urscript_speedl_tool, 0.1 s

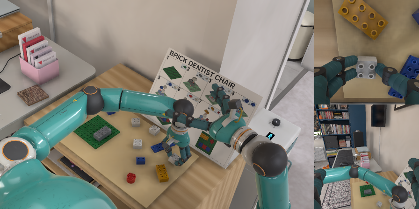R 153 638 729, -61 7 79, 79 -2 61, 126, tips 0 -75 146, 12 74 147, -12 74 147. L 167 1099 947, 1 100 0, -74 1 68, 25, tips 0 21 144, 12 -21 146, -12 -21 146. Base. Camera 1140, 6 67 74, 100 -9 0

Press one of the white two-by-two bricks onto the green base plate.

speedl(in_tool([0.000, 0.000, 0.000, 0.00, 0.00, 0.00]), a=5) # right
rq_move(0) # right
set_thumb([0.000, 0.000, 0.000]) # right
set_index([0.000, 0.000, 0.000]) # right
set_middle([0.000, 0.000, 0.000]) # right
speedl(in_tool([0.048, 0.123, -0.086, 0.00, 0.00, 0.00]), a=5) # left
rq_move(234) # left
set_thumb([0.000, 0.000, 0.000]) # left
set_index([0.000, 0.000, 0.000]) # left
set_middle([0.000, 0.000, 0.000]) # left
set_base([0.000, 0.000, 0.00])
